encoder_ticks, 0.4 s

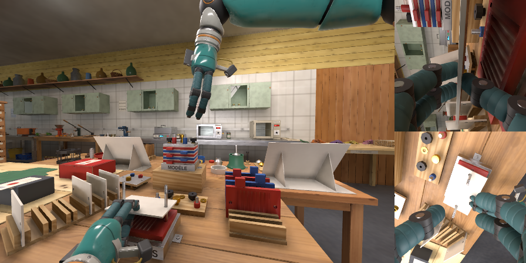R joints 109 36 -60 75 95 -93 -129, 535 16 336, 15 22 -96, -96 -21 -20, 30, tips 0 -24 145, 12 23 147, -12 23 147. L joints 36 44 -63 117 -46 -78 91, 510 168 88, 99 9 -8, -8 3 -100, 0, tips 0 7 145, 12 -7 146, -12 -8 146. Torso joints 471. Base. Head 1 1. Camera 198 1 292, 100 1 -3, 1 -100 0
3290,2458,1366,2896,3132,988,578,30,0,-24,145,12,23,147,-12,23,147,2459,2545,1326,3384,1523,1155,3080,0,0,7,145,12,-7,146,-12,-8,146,471,0,0,2048,2057,2064

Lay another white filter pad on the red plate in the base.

3140,2554,1426,2847,3232,1037,460,30,0,-24,145,12,23,147,-12,23,147,2459,2544,1325,3378,1543,1158,3072,0,0,9,145,12,-8,146,-12,-9,146,471,0,0,2048,2057,2064
